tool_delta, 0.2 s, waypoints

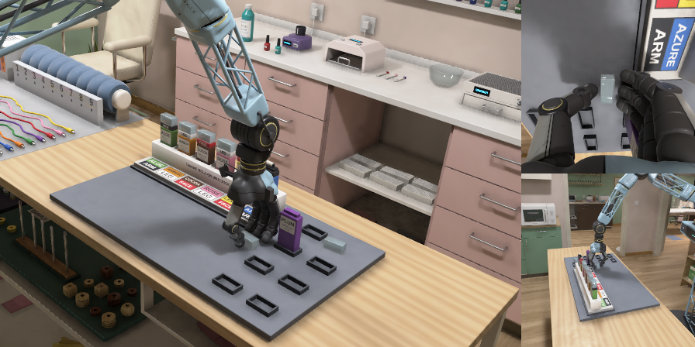R 36 806 1292, 2 100 2, 71 -3 70, 34, tips 0 -30 176, 30 28 178, 0 28 178, -30 28 178. Camera 1692, 3 44 90, 100 -8 0

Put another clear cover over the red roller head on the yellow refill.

R500500502500500500488t500507500i500493500m500493500r500494500
